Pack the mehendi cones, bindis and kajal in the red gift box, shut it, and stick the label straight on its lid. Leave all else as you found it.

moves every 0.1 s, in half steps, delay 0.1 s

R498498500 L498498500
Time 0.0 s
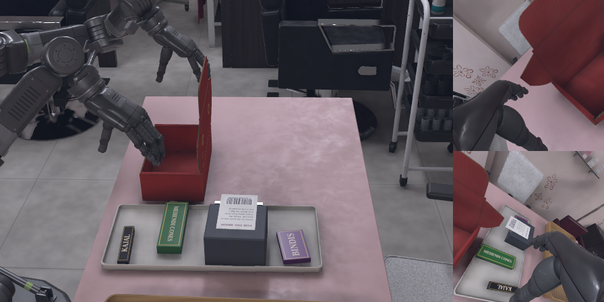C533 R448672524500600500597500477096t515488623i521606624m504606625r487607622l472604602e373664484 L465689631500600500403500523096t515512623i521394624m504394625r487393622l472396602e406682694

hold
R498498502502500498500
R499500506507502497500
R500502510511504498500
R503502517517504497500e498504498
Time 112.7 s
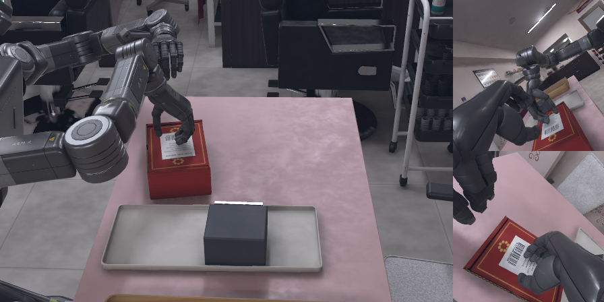C533 R459702590475597506596524511030t515525625i521569625m504570625r488570622l473572609e436659505 L454683621510567426491574566042t515482625i521425625m504425625r488424622l472422610e386697703

R494512531m500499500
R495522513
R498522502e501506504
R498514498
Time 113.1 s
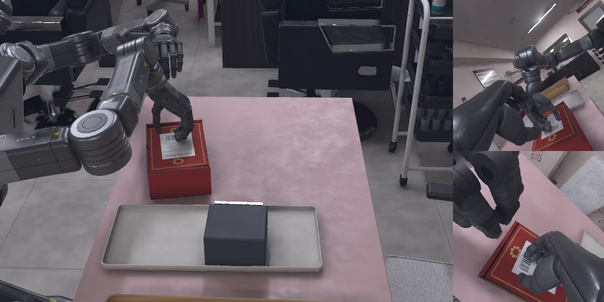C533 R459704596475597506596524511029t515525625i521569625m504568625r488570622l473572609e437660511 L454683621510567426491574566042t515482625i521425625m504425625r488424622l472422610e386697703

Rm500502501
Rm500503501
Ri500502501
R494510497i500503501
Rm500504502
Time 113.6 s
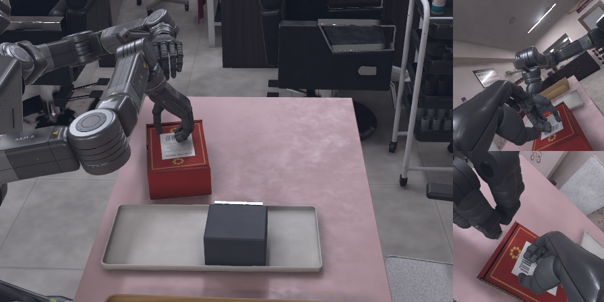C533 R459705596476597506597523511027t515525625i521567625m504567624r488569622l473572609e437659511 L454683621510567426491574566042t515482625i521425625m504425625r488424622l472422610e386697703

Ri500504501m500505502
R494500497t500495500i500510501m500511502r500506500l500505500
R494482497t500489500i500517501m500518502r500512500l500509500
R496462489t500486500i499523500m500521501r500514500l500514500
R497446475t500489500i500513499m500517499
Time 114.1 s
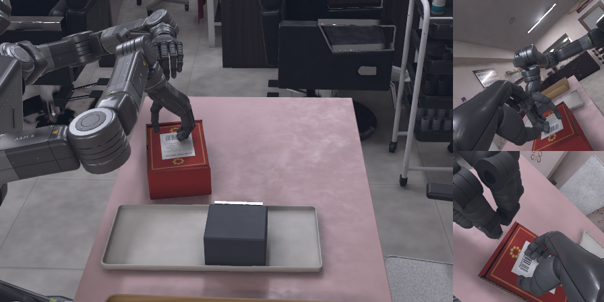C533 R459703596475597506596524511047t515518625i521580626m504580626r488578622l473579609e436659511 L454683621510567426491574566042t515482625i521425625m504425625r488424622l472422610e386697703

R493444452i500502499m500503499
R491448429i500496500m500497500
R490452413m500495500
R491454407i500498500m500497500e476480422
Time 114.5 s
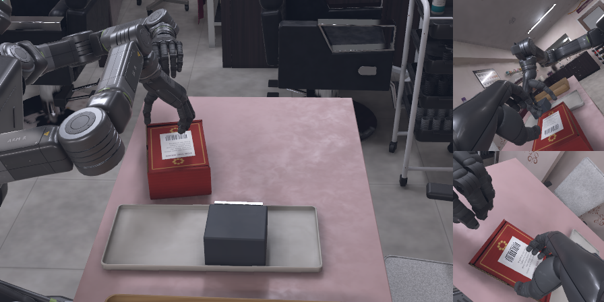C533 R457692585475597506596524511062t515509625i521586625m504587625r487585622l473587609e434655504 L454683621510567426491574566042t515482625i521425625m504425625r488424622l472422610e386697703

R490456411
R489458419 L498498500
R490466435
R493474450
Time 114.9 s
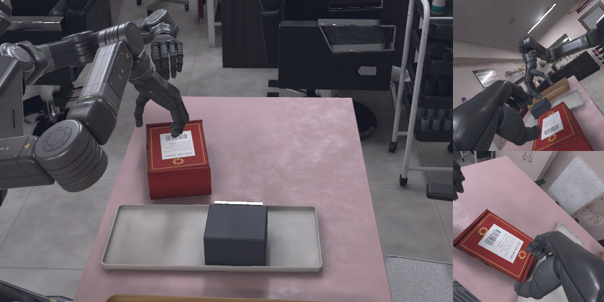C533 R455684568475597506596524511060t515509625i521584625m504585625r487585622l473587609e429652488 L454683621510567426491574566042t515482625i521425625m504425625r488424622l472422610e386697703

R496484469
hold
hold
R498500498
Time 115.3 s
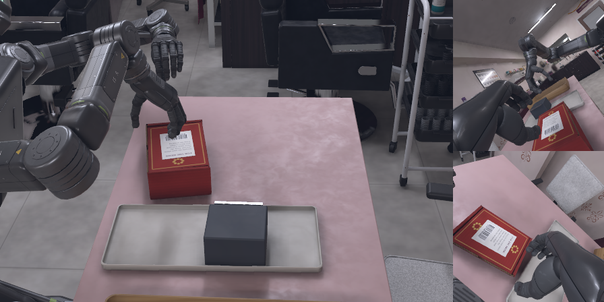C533 R455681563475597506596524511060t515509625i521584625m504585625r487585622l473587609e427651483 L454683621510567426491574566042t515482625i521425625m504425625r488424622l472422610e386697703

hold
hold
hold
hold
